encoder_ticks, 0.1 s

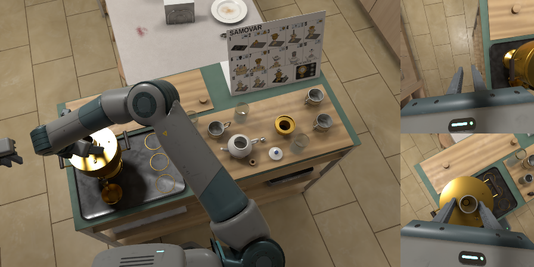R joints 114 -14 -118 84 -78 74 130, 582 142 228, 27 -21 -94, -62 -78 0, 70. L joints 107 61 -112 105 -89 75 -136, 607 403 216, 13 0 -99, 1 -100 0, 26. Torso joints 752. Base. Camera 52 -95 1294, 40 -12 -91, -29 -96 0
3340,1888,709,3002,1163,2890,3522,70,3268,2740,770,3243,1031,2905,498,26,752,0,0,2048

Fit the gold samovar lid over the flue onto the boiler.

3342,1888,711,3001,1165,2892,3521,70,3271,2742,771,3245,1031,2905,496,26,752,0,0,2048
